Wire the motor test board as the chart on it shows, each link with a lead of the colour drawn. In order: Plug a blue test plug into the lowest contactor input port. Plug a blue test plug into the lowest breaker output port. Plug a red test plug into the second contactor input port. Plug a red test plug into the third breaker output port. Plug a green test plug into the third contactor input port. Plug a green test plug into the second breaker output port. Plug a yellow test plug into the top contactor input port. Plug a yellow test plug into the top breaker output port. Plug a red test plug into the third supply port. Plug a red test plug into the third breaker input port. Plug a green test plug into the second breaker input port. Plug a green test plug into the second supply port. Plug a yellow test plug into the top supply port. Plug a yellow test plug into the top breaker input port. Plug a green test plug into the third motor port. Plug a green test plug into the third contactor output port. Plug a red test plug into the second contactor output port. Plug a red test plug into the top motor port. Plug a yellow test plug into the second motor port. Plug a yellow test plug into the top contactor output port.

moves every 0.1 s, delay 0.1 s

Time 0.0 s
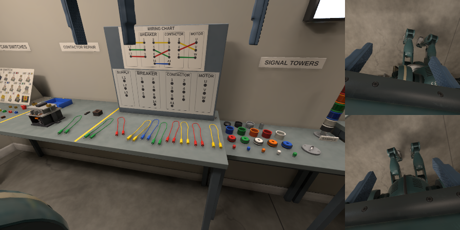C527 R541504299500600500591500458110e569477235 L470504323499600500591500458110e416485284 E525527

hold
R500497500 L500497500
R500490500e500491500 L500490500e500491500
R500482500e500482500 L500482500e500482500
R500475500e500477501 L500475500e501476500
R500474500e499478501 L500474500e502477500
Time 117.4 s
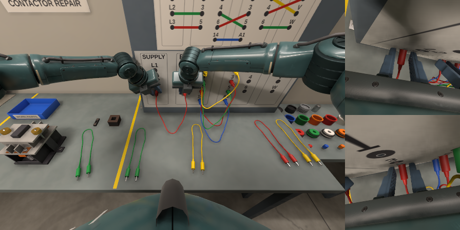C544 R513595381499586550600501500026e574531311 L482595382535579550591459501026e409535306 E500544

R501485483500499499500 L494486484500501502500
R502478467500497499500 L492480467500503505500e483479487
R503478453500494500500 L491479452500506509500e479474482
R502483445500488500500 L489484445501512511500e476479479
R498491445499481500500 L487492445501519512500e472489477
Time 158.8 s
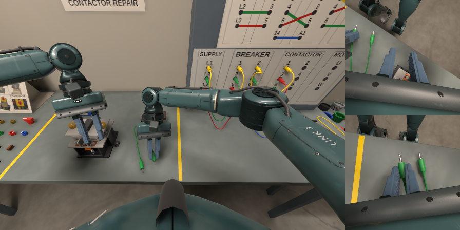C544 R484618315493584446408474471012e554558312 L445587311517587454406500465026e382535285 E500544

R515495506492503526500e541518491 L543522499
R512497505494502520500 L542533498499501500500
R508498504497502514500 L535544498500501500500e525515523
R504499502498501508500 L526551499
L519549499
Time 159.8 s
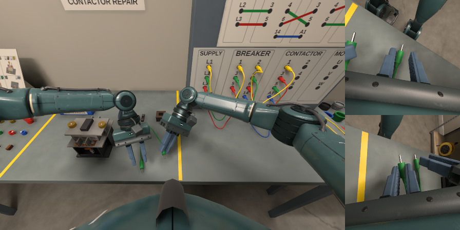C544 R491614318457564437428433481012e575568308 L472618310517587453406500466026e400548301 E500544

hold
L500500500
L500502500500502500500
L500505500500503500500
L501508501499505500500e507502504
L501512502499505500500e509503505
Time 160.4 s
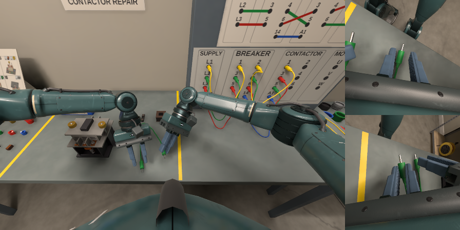C544 R491614318457564437428433481012e575568308 L472619310516587453405500468026e401549302 E500544

L501513502500504500500
L500514501
L500511500
L500507500
L500504500
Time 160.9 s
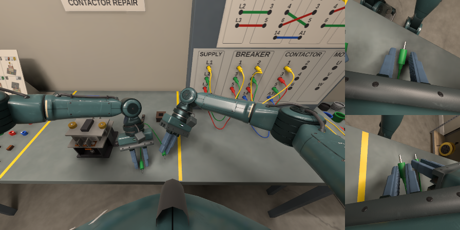C544 R491615318457564437428433481012e575568308 L472626311513586451404500473026e404552303 E500544

hold
hold
L500501501
L500500501500500500474
hold
hold
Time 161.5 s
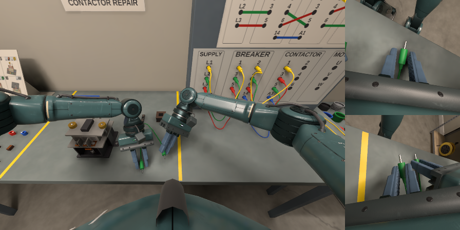C544 R491615318457564437428433481012e575568308 L472626311514586451404500473018e404553303 E500544

hold
R500498500 L499498500
R501490500 L499490499
R502479499500501500500 L499478499
R504464498501503498500 L497461498e492479497
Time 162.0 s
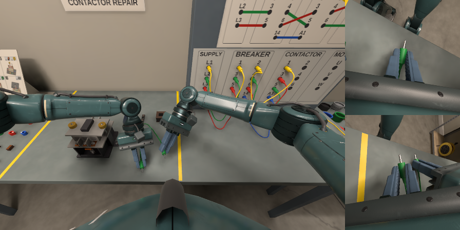C544 R491613318457564437428433481012e575568308 L472624310514586451404500473012e404552303 E500544

R505453497501505496500 L494448497e489473495
R505449497501508493500e510484502 L490442497e486471491
R505450497501512490500e515466502 L487442496e484474489
R505452498501515488500e515455502 L483442497e485473487
R505454498500518486500e513453500 L480443497
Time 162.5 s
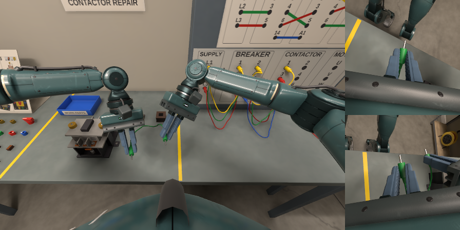C544 R494589316456571445418443491012e582556308 L467597309514587452404501473012e397539299 E500544

R504457498499522484500 L480444498500497500500
R504459500498526483500 L481447500499492500500
R503463501496529485500 L484454502499486501500
R504466502494532486500 L488460504499480501500
R504472503493534488500e509469490 L493467506500474500500e485488480
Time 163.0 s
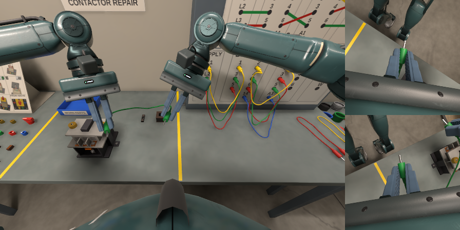C544 R496568316457582462411468531012e588535307 L458570309520587454408500460012e389529290 E500544

R503476504493535490500e510470489 L496473507500470500500e485490479
R502480505493536492500e510475488 L499479508500467500500e486492480
R502483506492537494500e510478488 L502483509500465500500
R504486507492537495500e512479486 L504486511500463500500
R505488507493537497500e512480485 L506488512501463500500
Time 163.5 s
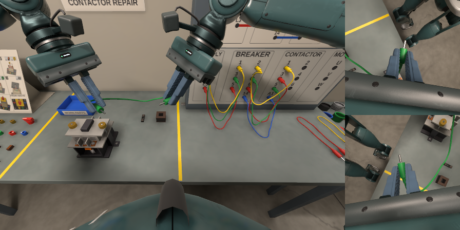C544 R498557318452586481445488583012e593521302 L457557313542586472444500417012e381524280 E500544

R507490508494538498500e514481483 L507490513501462500500
R509491508494538499500e513481482 L509491513500462500500
R510492509495538500500e512480481 L511492514500462499500
R512494510496538500500 L512494515500462500500
R513495511497538500500 L513496516500461500500
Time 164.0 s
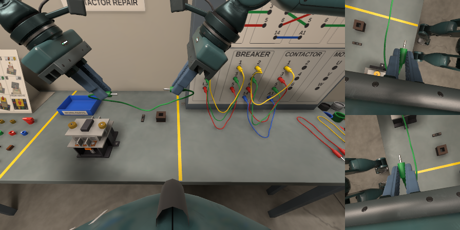C544 R502552323450586507509498600012e599511293 L461552320550586504509500400012e377522272 E500544

R515497511498538501500 L514497517500461500500
R515498511499539501500e500475481 L515497517501461500500
R516499511499538500500e494473482 L515498516501462500500
R516499511499538500500e489473485 L515499515501462499500
R516499511499538500500e485475488 L515499515500462499500
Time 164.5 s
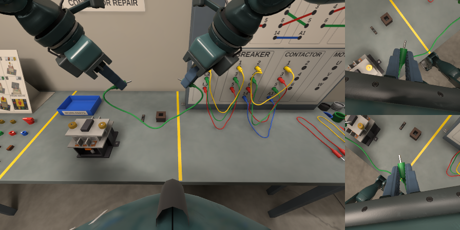C544 R510551329464586535570500572012e600499284 L469551329536587535570500428012e382513274 E500544

R515499510500538500500e480476490 L515499514500462499500
R515500509500538500500e477478492 L514499513500462500500e541465514
R513500508500534501500e477481494 L513499510501466500500e541469512
R510499507499528501500e480485496 L511498508501472500500e536477509
R507500504499519500500 L507500505500480499500e526486507
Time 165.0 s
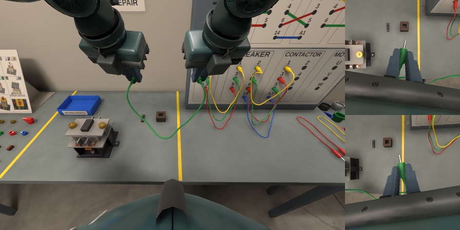C544 R517551334492586550599500515012e591488279 L476551335508587549599500484012e401496281 E500544

R504500502500512500500 L504500503500488499500
L501500501500494499500
R500500500500502500500 L501500500500498500500
hold
hold
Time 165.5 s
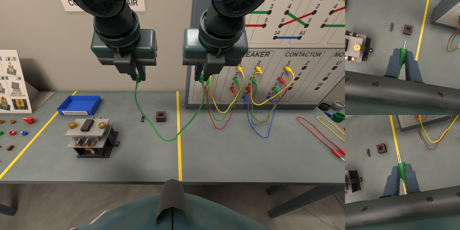C544 R519551334500586550600500500012e586485278 L478551336500587550600500500012e408492283 E500544

R500500500
B500499500
B500496500
B500494500
B500492500
B501489500
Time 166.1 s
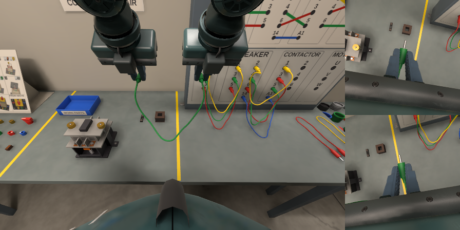C544 R519551334500586550600500500012e585485278 L478551336500587550600500500012e408492283 E500544

B501487500
B501485500
B500483500
B501480500
B501478500
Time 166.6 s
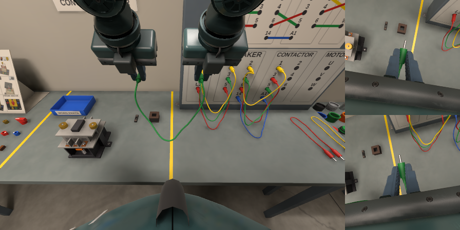C544 R519551334500586550600500500012e585485278 L478551336500587550600500500012e408492283 E500544

B501476500
B501474500
B501472500
B501470500
B501468500
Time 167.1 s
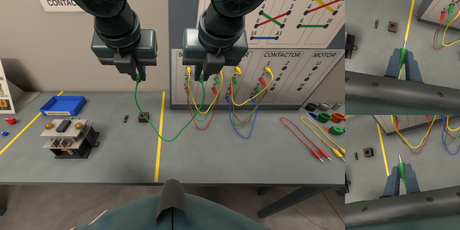C544 R519551334500586550600500500012e584485278 L478551336500587550600500500012e407492283 E500544

B502467500
B502466500
B502464500
B501463499
B501462499
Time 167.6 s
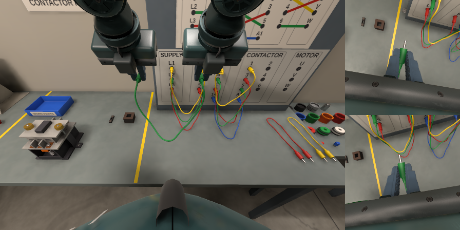C544 R519551334500586550600500500012e584485278 L478551336500587550600500500012e407492283 E500544

B501461500
B502460500
B502459500
B502459500
B502458500
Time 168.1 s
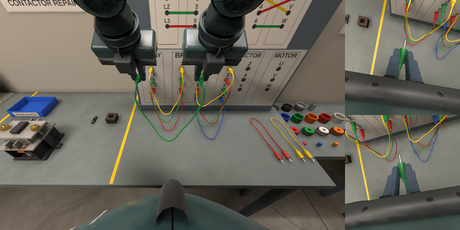C544 R519551334500586550600500500012e584485278 L478551336500587550600500500012e406492283 E500544

B502458500
B502457500
B501457500
B501458500
B502458500
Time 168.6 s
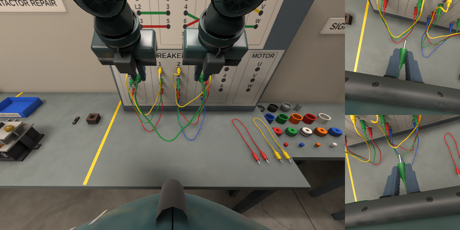C544 R519551334500586550600500500012e584485278 L478551336500587550600500500012e406492283 E500544

B502458500
B502458500
B502460500
B502460500
B501461500
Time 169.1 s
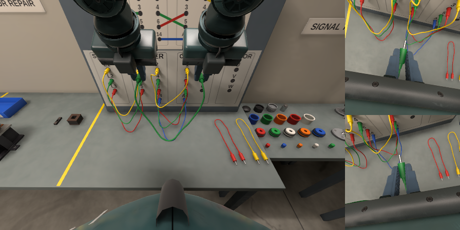C544 R519551334500586550600500500012e584485278 L478551336500587550600500500012e406492283 E500544

B501462500
B501464499
B502465499
B502466500
B502468500
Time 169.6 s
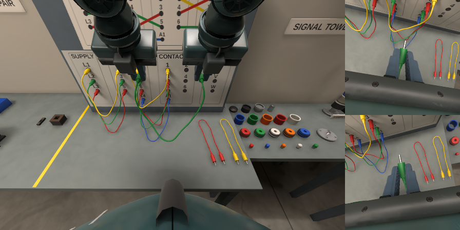C544 R519551334500586550600500500012e584485278 L478551336500587550600500500012e407492283 E500544

B501469500
B501471500
B501473500
B501476500
B501477500
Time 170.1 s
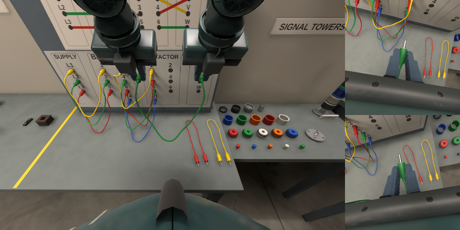C544 R519551334500586550600500500012e585485278 L478551336500587550600500500012e407492283 E500544

B501479500
B501481500
B500484500
B500486500
B500488500
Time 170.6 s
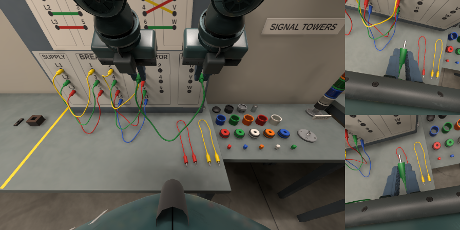C544 R519551334500586550600500500012e585485278 L478551336500587550600500500012e408492283 E500544

B501491500
B501493500
B500495500
hold
hold
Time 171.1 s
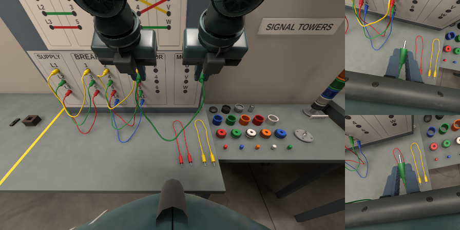C544 R519551334500586550600500500012e586485278 L478551336500587550600500500012e408492283 E500544

hold
hold
hold
R500505503500500502500 L501505503
R499513508500500504500 L501513508
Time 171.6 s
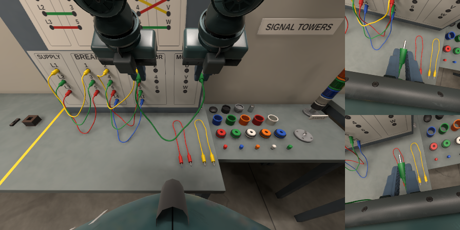C544 R519551335500586550600500500012e586485278 L478551336500587550600500500012e408492283 E500544

R498525517500500509500 L501525516
R497534523500500512500 L502533523
R496541527500500514500e510525521 L503540527e511516521
R495543529500500515500e508527522 L503543529e513517521
R495543530500499515500e512536524 L503543529
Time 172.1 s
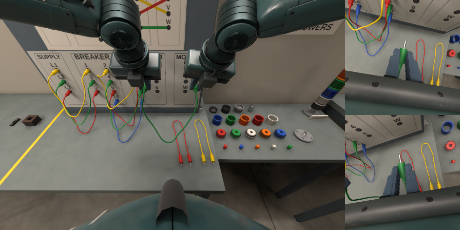C544 R517567345484585550598519500012e589493286 L479567346500587550600500500012e412498291 E500544

R496542531500499514500e514544525 L503542529
R496543532500500512500 L503541531
R494540533501500510500 L503539532
R493533532501500506500 L503533532
R494525529 L502525529
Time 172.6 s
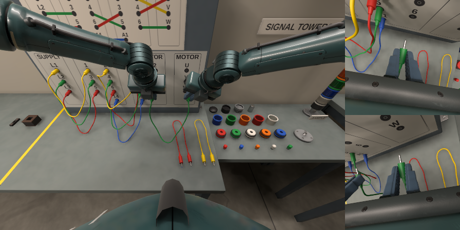C544 R514588361465580550592540501012e593512298 L480588362500587550600500500012e419509302 E500544

R496516522e492520512 L502516521501500500500
R497510513e497517508 L500510513
R499504506e501510503
Re500503501 L500501501
hold
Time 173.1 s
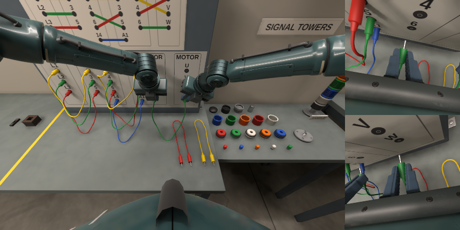C544 R512595369465579550591541501012e590522304 L481595370500586550600500500012e423517307 E500544

hold
R503500507498499500500 L503500503497500500500
R505500512496499500500 L507500507495499500500
R504500510496499500500 L506501509496499500500
R501500504 L503501509498500500500e509502503
